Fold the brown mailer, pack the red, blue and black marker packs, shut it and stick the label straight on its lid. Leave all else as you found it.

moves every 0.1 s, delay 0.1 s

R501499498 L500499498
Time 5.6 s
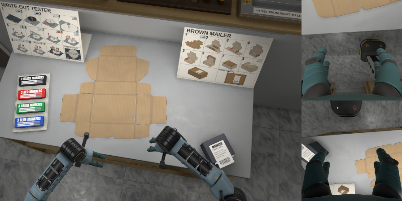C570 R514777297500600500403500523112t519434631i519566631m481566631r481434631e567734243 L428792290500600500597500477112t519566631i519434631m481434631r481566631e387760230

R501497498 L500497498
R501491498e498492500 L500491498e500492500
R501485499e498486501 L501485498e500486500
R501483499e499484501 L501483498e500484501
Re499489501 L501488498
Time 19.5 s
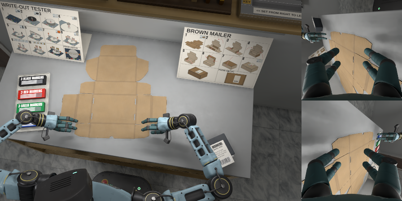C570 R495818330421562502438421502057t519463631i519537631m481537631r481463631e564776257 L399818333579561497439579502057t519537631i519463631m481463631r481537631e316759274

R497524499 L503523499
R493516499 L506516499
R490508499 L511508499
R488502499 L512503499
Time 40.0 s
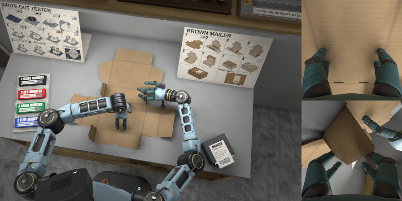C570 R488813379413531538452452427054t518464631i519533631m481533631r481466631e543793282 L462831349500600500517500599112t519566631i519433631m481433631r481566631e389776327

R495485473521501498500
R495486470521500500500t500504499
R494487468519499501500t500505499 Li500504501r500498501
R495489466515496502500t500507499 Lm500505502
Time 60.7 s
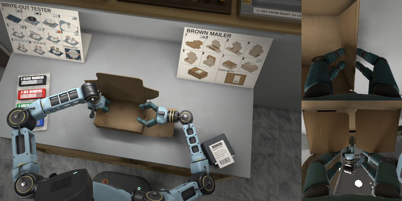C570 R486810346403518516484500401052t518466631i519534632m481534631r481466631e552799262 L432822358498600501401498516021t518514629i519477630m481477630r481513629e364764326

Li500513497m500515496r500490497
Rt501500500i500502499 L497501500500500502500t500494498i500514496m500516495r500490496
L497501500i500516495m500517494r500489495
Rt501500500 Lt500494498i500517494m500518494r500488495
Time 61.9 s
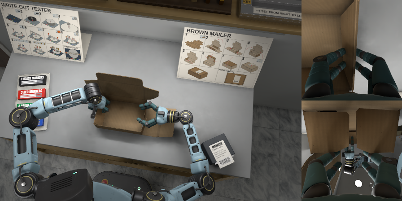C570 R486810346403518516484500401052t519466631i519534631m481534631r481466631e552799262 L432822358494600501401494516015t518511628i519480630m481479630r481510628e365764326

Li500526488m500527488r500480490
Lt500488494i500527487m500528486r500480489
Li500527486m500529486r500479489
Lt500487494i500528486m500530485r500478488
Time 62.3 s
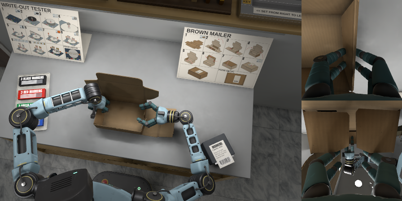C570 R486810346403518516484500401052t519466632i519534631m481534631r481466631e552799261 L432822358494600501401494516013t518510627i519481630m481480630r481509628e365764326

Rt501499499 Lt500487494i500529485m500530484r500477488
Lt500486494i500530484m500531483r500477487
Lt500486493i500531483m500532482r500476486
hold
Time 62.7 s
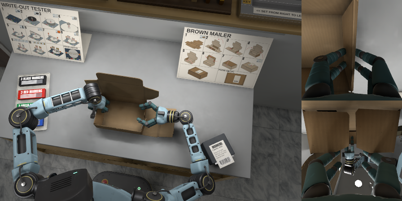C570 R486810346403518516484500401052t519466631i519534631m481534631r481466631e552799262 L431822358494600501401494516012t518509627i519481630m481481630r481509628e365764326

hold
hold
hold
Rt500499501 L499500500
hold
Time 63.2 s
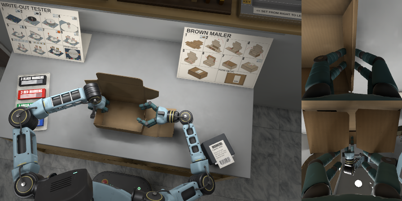C570 R486810346403518516484500401052t519466631i519534631m481534631r481466631e552799261 L431822358494600501401494516011t518509627i519481630m481481630r481509627e365764326

hold
Ri500502500
R498503500 L498500500502500498500t500489496i500528485m500529485r500480490
R495504501 L497503499512500495500t500493498i500523489m500524489r500486494
R493504502 L497506498523500491500t500496499i500519491m500520491r500490496
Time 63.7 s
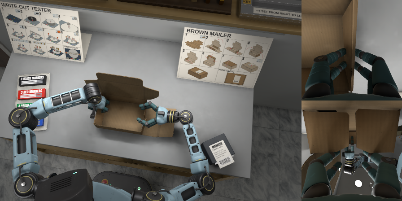C570 R486810346403518516484500401052t519466631i519534631m481534631r481466631e552799262 L431822358495600502401495516011t518509627i519481630m481481630r481509628e363764326

R493504502 L497510496534501491500t500497500i500516493m500517493r500492497
Rt500500499 L497514496540501492500t500498500i500513495m500514494r500493498
L498516496541501494500i500508497m500510496r500495498e476540483
L499516497538500494500t500499500i500505499m500507497e482560479
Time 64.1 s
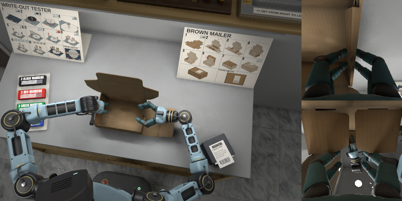C570 R485810346403517516484500401052t518466631i519534631m481534631r481466631e551800262 L431824359503593536401498515009t518510628i519485627m481485628r481509628e354767322

L498513498527500496500m500505498r500496498e489556481
L498509499i500504500m500503499r500496499e494537486
Le498517493
Rt501499501i500501500 Lt500499499i500504499m500503499
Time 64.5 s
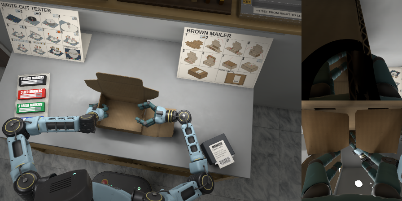C570 R484810346403518516484500401052t518466630i519535631m481534631r481466631e551800263 L431826358507580560401498515011t518511629i519484628m481485628r481510629e351781317

hold
Li500504499m500503499
Lr500497498
Rt501499500 Lm500502499
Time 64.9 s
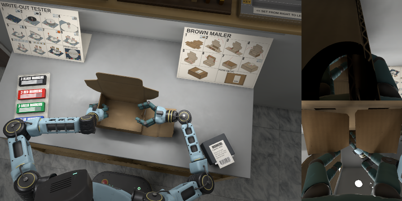C570 R484810346403517516484500401052t518466631i519535631m481534631r481466631e551800263 L431826358507580560401498514011t518511628i519484628m481485628r481510629e351781317

Lt500496498i500508497m500507497r500492496
L498505500502499501500t500488494i500519491m500518491r500480489
L499505500502498502500t500484492i500525487m500524487r500474485
L499505500
Ri500500499 Li500520489m500522488r500477486
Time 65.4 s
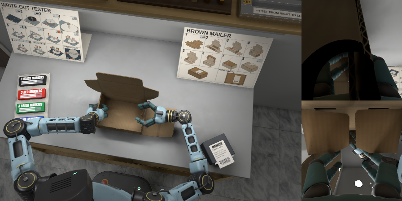C570 R484810346403518516484500401052t519466631i519535631m481534631r481466631e551800263 L431827359505580560401497513003t518508627i519489626m481488627r481507628e352781318

Rt501498500
hold
hold
Ri500501501 L500508500505500500500t500490495i500517492m500519491r500481489e500511496
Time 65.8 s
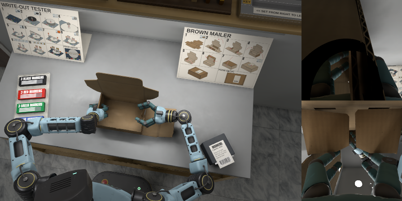C570 R484810346403518516484500401052t519466631i519534630m481534631r481466631e551800262 L431827359505580560401496513003t518508627i519488626m481488627r481507628e353781318

L500512500507500499500t500493497i500512495m500514494r500486492e499518492
L500516500508500499500t500495498i500510497m500511496r500487493e499522490
L500520500508500499500t500496498i500507497m500508496r500489494e499521490
L499520500t500497499i500504499m500506498r500491496e499518491
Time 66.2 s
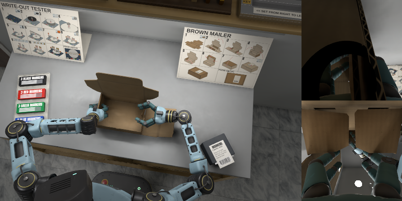C570 R484810346403518516484500401052t519465631i519534631m481534631r481466631e551800263 L431827359505579562401496512004t518509627i519489627m481488627r481508628e353785316

L499520500t500498499i500503499m500504498r500492496
Rt500500499 Li500502500m500503499r500493497
Rt500501500i500502501 Lt500498499i500501499r500494497
Lm500502499
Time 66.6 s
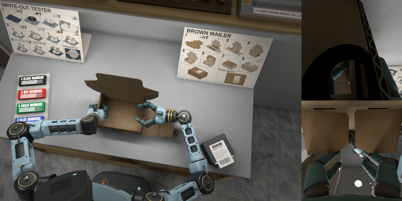C570 R484810346403517516484500401051t519466631i519533631m481534631r481466631e551800263 L431828358504579561401496512006t518510628i519488627m481488628r481509628e353786316

Lt501499500
Rt500499500 Li500500501m500501500r500494498
Ri500503500
R499501502t500493500i500509499m500506500r500495500 Lt500496499i500502500m500503499r500492497
R499491502t500491500i500511499r500494500 L497518502505501499500t500494498i500507497m500508497r500488495
R501479501498502499500t501490500i500511499 L497519503502502498500t500494497r500487494
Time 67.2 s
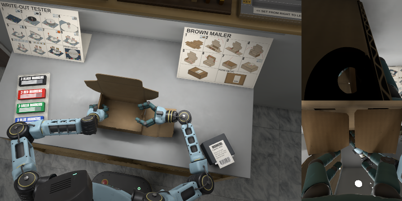C570 R484810346403518516484500401054t518465631i519535631m481536631r481464631e551800263 L431828358505579561401496512006t519511628i519488628m481488628r481510628e353786316

R510473498490511493500t501492500i500508499 L497519503502502498500t500490497i500511496m500512496r500483493
R521474494480521485500t500499500i500501500 Li500511496
R537480489471530479500t500503500i500497500 Lt500490497m500511496
R551484486468534477500
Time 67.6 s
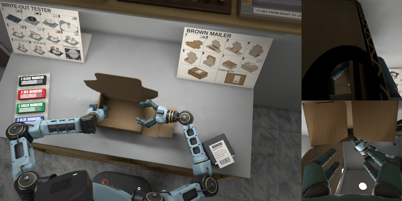C570 R488803345408529525471490405071t519457631i519544631m481539631r481460631e560789256 L431828358506581558401498513004t518509629i519489628m481489628r481509628e352786315

R558489486466535476500 L498518503504501499500
R560493487466535476500
R559498490465536476500
R559502493466536475500
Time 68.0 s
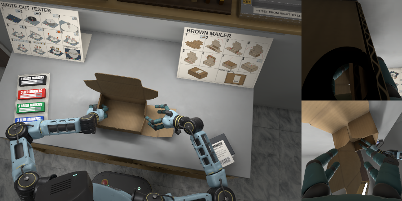C570 R506800340432562539435472430065t519460631i519541631m481539630r481460631e567772246 L431828358506581559401498513004t518509629i519489628m481488628r481509628e352786315

R559507496465536475500
R559511500465536474500
R556516503465537474500
R552519505465536474500
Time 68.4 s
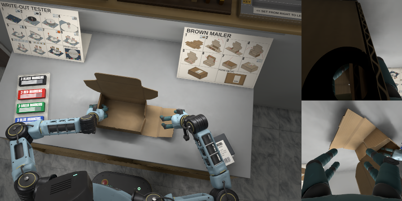C570 R526803337465589531408474471065t519460631i519541631m481539630r481460631e567770252 L431828358506581559401498513004t518509629i519489628m481488628r481509628e352786315

R543524507468533476500
R536529508472528479500
R527541509481519485500
R521550509
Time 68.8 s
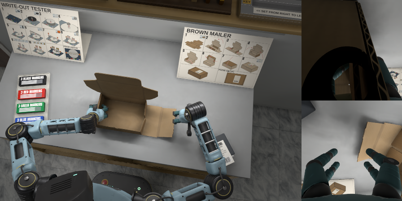C570 R541810338494600506401494510065t519460631i519541631m481539630r481460631e562774265 L431828358506581559401498513004t518509629i519489628m481488628r481509628e352786315

R513542507
R506527505
R501513503499500499500
hold
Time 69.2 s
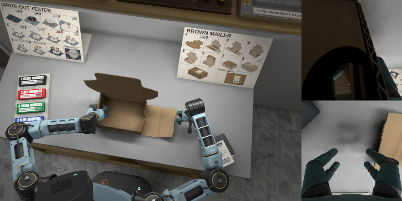C570 R545822340500600501401499516065t519460631i519541631m481539630r481460631e561776266 L431828358506581559401498513004t518509629i519489628m481488628r481509628e352786315

hold
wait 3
R498501503
R498502504
hold
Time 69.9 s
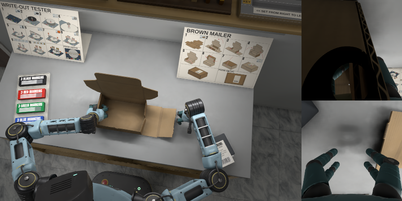C570 R545823340500600500401500516065t519460631i519541631m481539630r481460631e561777266 L431828358506581559401498513004t518509629i519489628m481488628r481509628e352786315

hold
hold
R494509503499500497500
R490516503498500495500
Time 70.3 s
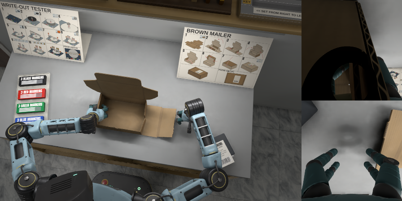C570 R545823340500600500401500516065t519460631i519541631m481539630r481460631e561777267 L431828358506581559401498513004t518509629i519489628m481488628r481509628e352786315

R485516504498499495500
R483508504499500498500
R481498505502500510500
R479491505504500523500
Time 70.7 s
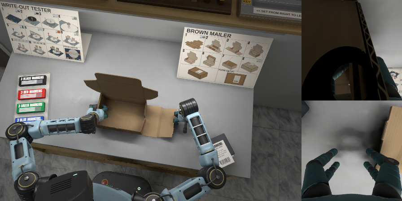C570 R541826341502600499401502516065t519460631i519541631m481536630r481460631e559779269 L431828358506581559401498513004t518509629i519489628m481488628r481509628e352786315

R475489506505500532500m500504501
R469488506505500535500m500507501
R462487508505500533500m500508501
R457484509504500529500
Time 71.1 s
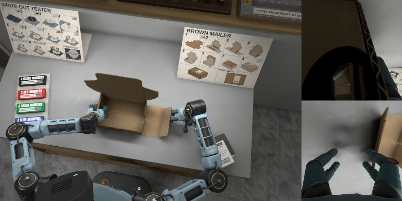C570 R532823342468595505407468516064t519460631i519540631m481538631r481460631e560780265 L431828358506581559401497513004t518509629i519489628m481488628r481509628e352786315

R456480509504500524500m500506500
R458477508503500519500m500505500
R459477508502500515500
R459479508501499512500m500504500
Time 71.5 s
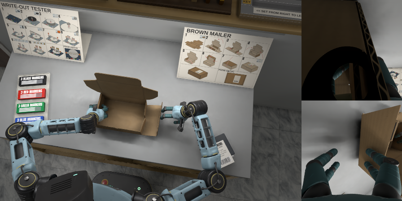C570 R518815344447585509417447514064t519460631i519540631m481540631r481460631e560782266 L431828358506581559401498513004t518509629i519489628m481488628r481509628e352786315

R457484509501499510500
R455488509501499509500
R453493509501500509500
R453497509501500509500m500502500
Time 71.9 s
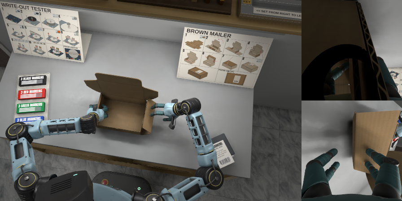C570 R505810347439578510423438513064t519460631i519540631m481543631r481460631e557784270 L431828358506581559401498513004t518509629i519489628m481488628r481509628e352786315

R454502509501500509500m500501500
R457507508501500508500m500499500
R463513507501500506500
R470517506t500505500i500494500m500496500r500505500
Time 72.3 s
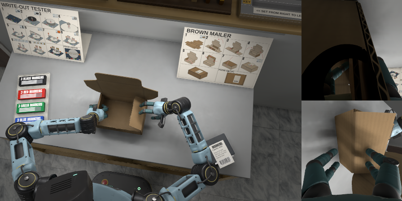C570 R491811349432572511429431512064t519460631i519540631m481542631r481460631e553787273 L431828358506581559401498513004t518509629i519489628m481488628r481509628e352786315

R477516505500500499500m500495500
R484513505499500495500t500505500m500495500r500505500
R489510504498500489500t500505500i500495501m500495500r500505500
R492509503497500484500t499500500i500501501m500495500r500501500
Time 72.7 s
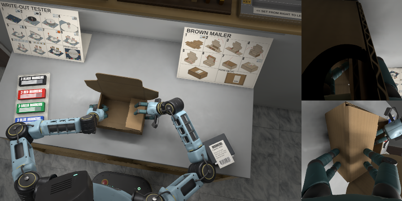C570 R486815349434574510427433512053t519464631i519534630m481537631r481464631e551789275 L431828358505581559401497513004t518509629i519489628m481488628r481509628e352786316

R493509503497500480500m500495500
R493509503496500479500t500499500m500495500r500499500
R496509503497500479500t500506499i500491499m500494499r500508499
R498508503497500480500t500507499i500488498m500494499r500510499 L498518503
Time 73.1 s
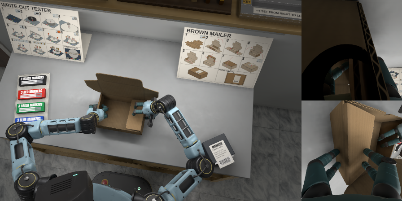C570 R485817349451587508414450514053t518465631i519534631m481532631r481464631e548786281 L431828358506581559401497513004t518509629i519489628m481488628r481508628e352786316

R500507503497500480500i500490499m500496500
R500506503497500481500i500494499m500497500
R500506503497500481500m500498500
R501506502497500482500
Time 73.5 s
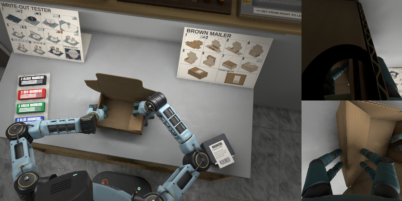C570 R486819349469595505406469515041t518470630i519528630m481528630r481471630e545783286 L431828358506581559401497513004t518509629i519489628m481488628r481508628e352786316

R501506502497500483500t500505500i500492499m500493499r500508499
R502505502497500484500
R501505502497500485500t500505500i500493499m500493499r500506499
R501504502498500489500r500505500
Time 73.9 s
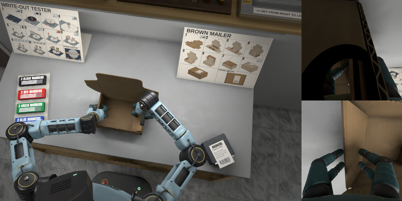C570 R487821349486599502402486516031t518475630i519523630m481523630r481475630e541781291 L431828358506581559401497513004t518509629i519489628m481488628r481508628e352786316

Rt500504499i500493499m500494499r500507499
Rt500505499i500492499m500493499r500508499
Ri500492499
R499501502t500504499i500491498m500493498r500508498 L499501502500500500500
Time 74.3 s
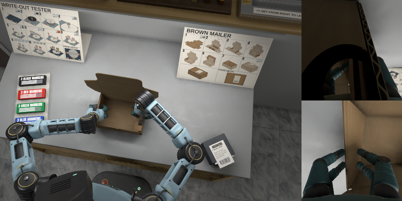C570 R487821349492600501402492516024t518479629i519519630m481519629r481479630e540780292 L431828358506581559401497513004t518509629i519489628m481488628r481508628e352786316

Rt500504500i500491498m500494498r500508498
Rt500506499i500489497m500491498r500511497
Rt500507499i500489497m500492498r500513497 L500502501
Rt500508498i500489496m500491498r500514496
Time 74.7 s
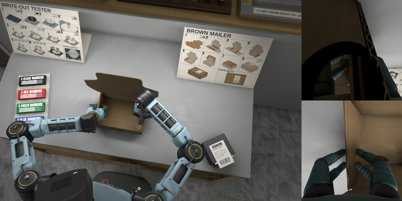C570 R487821350492600501402492516018t518481629i519516629m481515629r481481629e540780292 L431828359505581558401497513004t518509629i519488628m481488628r481508628e352786316

Ri500488495m500491496r500515495
Rt500508497i500486494m500489496r500516494
Rt500509497i500485494m500488495r500516494
Rt500510497i500484493m500487495r500518493
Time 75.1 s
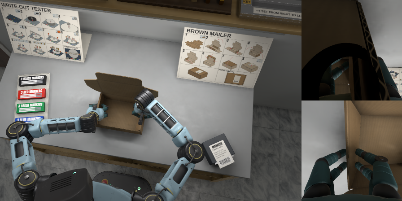C570 R487821350492600501402492516016t518483629i519515629m481515629r481482629e540780292 L431828359505581558401497513004t518509629i519488628m481488628r481508628e352786316

Rt500510496m500486494r500519492
Rt500511496i500482492m500485494r500520492
Rt500511496i500481491m500484493r500521491
Rt500512495i500480490m500483492
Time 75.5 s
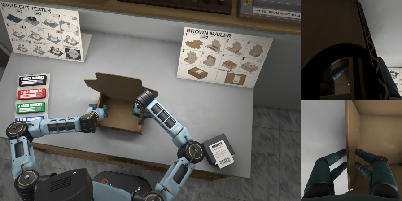C570 R487821350492600501402492516015t518483629i519514629m481514629r481483629e540780292 L431828359505581558401497513004t518509629i519488628m481488628r481508629e352786316

R499501499500500499500t500513495i500479490m500482492r500522490 Lt500487494i500518491m500519491r500479488
R500502499499499494500i500478489m500481491r500524489 L501503499503501499500t500481489i500525484m500527484r500471480
R501503500499499490500t500514494i500477488m500480490 L501503498505502498500i500526484
R502503500499499489500i500476487m500479489r500525488 Lr500471480
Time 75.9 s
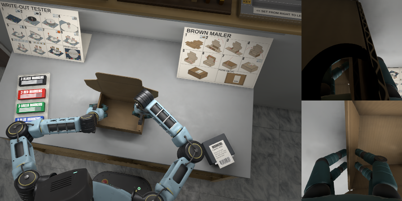C570 R488822350497600500401497516013t518485628i519514629m481513629r481484629e539779293 L431828359506580559401497513003t518508629i519489628m481488628r481508628e352786315

R503502500499499491500
Rt500514494i500475485m500478487r500525487
Ri500474485m500477487r500525487
R501500499500500499500t500513494i500473483m500476486r500525486
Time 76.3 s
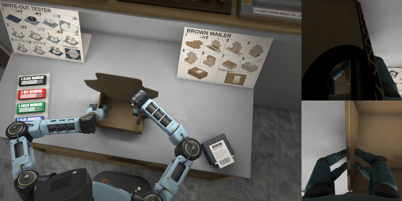C570 R488822350504600499401504516009t518487627i519513629m481512628r481487628e537778295 L431828359506580559401497513003t518508629i519489628m481489628r481508628e352786315

R501500499t500513494i500472483m500475486r500526486
Rt500514494i500471482m500474485r500526485
hold
hold
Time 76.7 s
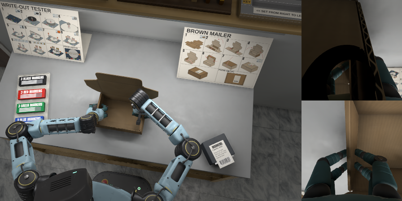C570 R488822350505600499401505516008t518488627i519513629m481512628r481487628e537778295 L431828359506580559401497513003t518508629i519489628m481489628r481508628e352786315

hold
R501503498512499501500t500512495i500474485m500477487r500523488 Lt500484491i500522487m500523486r500473483
R502506497524499501500t500508497i500479489m500482491r500518492 Lt500487493i500517491m500519490r500478487
R502510496535499499500t500505498i500482491m500486493r500515494 Lt500490495i500513494m500515493r500481490
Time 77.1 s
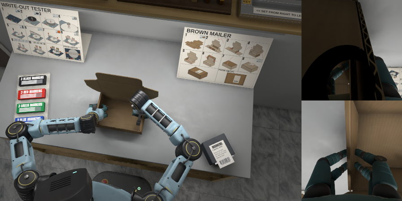C570 R488823350504600508401503516007t518488627i519512628m481512628r481488628e540779292 L431828359506580559401498513003t518509629i519489628m481488628r481508628e352786315

R501514496540500495500t500503499i500486493m500489495r500512495 Lt500491496i500510495m500512495r500484492
R501516496542500493500t500501500i500490496m500493496r500509496 Lt500493497i500508496m500510496r500486493
R500516497539500493500i500493498m500495498r500508497 Li500507497m500509496r500487494
R499513497528499496500t500500501i500494499m500497499r500506498 Lt500494497i500506497m500508496r500488494
